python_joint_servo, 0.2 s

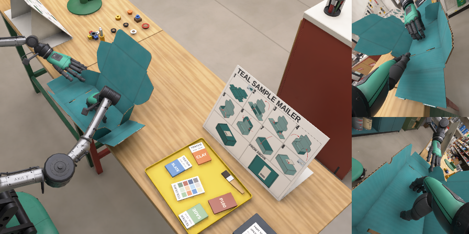R joints 83 19 -65 57 98 -78 -64, 605 -30 837, 0 1 -100, -9 100 1, 72, tips 15 4 125, 21 91 125, 3 91 125, -13 92 122, -28 93 108. L joints 85 60 -82 83 117 -45 -50, 606 236 826, 10 -16 -98, -54 82 -19, 29, tips 55 -104 74, 28 -142 99, 2 -153 102, -18 -145 97, -39 -120 88. Torso joints 179. Base. Camera 275 -983 2048, 38 49 -79, 79 -61 0
right.servo_j([1.454, 0.331, -1.132, 1.001, 1.714, -1.365, -1.116])
right.gripper.move(0.072)
right.move_thumb(0.015, 0.004, 0.125)
right.move_index(0.021, 0.091, 0.125)
right.move_middle(0.003, 0.091, 0.125)
right.move_ring(-0.013, 0.092, 0.122)
right.move_little(-0.028, 0.093, 0.108)
left.servo_j([1.482, 1.050, -1.430, 1.453, 2.049, -0.794, -0.874])
left.gripper.move(0.029)
left.move_thumb(0.055, -0.104, 0.074)
left.move_index(0.028, -0.142, 0.099)
left.move_middle(0.002, -0.153, 0.102)
left.move_ring(-0.018, -0.145, 0.097)
left.move_little(-0.039, -0.120, 0.088)
torso.move(0.179)
base.move(0.000, 0.000, 0.000)

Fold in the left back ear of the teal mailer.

right.servo_j([1.441, 0.320, -1.139, 0.975, 1.712, -1.363, -1.134])
right.move_thumb(0.015, 0.007, 0.125)
right.move_middle(0.004, 0.098, 0.126)
left.servo_j([1.503, 1.088, -1.468, 1.593, 1.977, -0.744, -0.757])
left.gripper.move(0.031)
left.move_index(0.027, -0.143, 0.095)
left.move_middle(0.010, -0.155, 0.099)
left.move_little(-0.040, -0.123, 0.085)
